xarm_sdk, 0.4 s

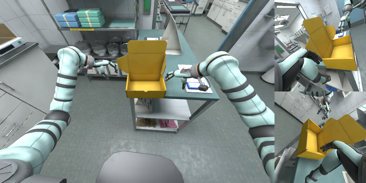R 513 -150 979, 15 2 -99, 50 86 9, 81, tips 12 -11 103, 18 89 104, 4 90 106. L 541 206 991, -5 -37 -93, -74 64 -22, 47, tips 13 -9 105, 18 -69 105, 3 -69 105. Base. Camera 151 9 1344, 62 8 -78, 11 -99 -2
right.set_servo_cartesian([513.2, -149.6, 979.4, 174.9, 6.8, 149.6])
right.set_gripper_position(850)
right.move_thumb(12.4, -10.8, 103.0)
right.move_index(17.8, 89.1, 104.2)
right.move_middle(3.6, 89.9, 105.6)
left.set_servo_cartesian([541.4, 205.6, 990.5, -166.8, -18.1, -134.9])
left.set_gripper_position(500)
left.move_thumb(12.6, -9.3, 104.7)
left.move_index(17.9, -69.2, 105.4)
left.move_middle(3.4, -69.3, 105.3)
base.move(0.0, 0.0, 0.0)

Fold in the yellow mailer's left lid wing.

right.set_servo_cartesian([531.1, -51.5, 960.9, 178.6, 14.9, 154.8])
right.move_thumb(12.4, -11.1, 103.6)
right.move_index(17.4, 88.7, 103.9)
right.move_middle(3.6, 90.1, 105.6)
left.set_servo_cartesian([581.0, 218.9, 988.5, -164.4, -39.4, -121.6])
left.set_gripper_position(504)
left.move_thumb(12.6, -8.8, 104.7)
left.move_index(17.8, -69.1, 105.4)
left.move_middle(3.4, -68.9, 105.2)
base.move(0.1, 0.1, 0.0)
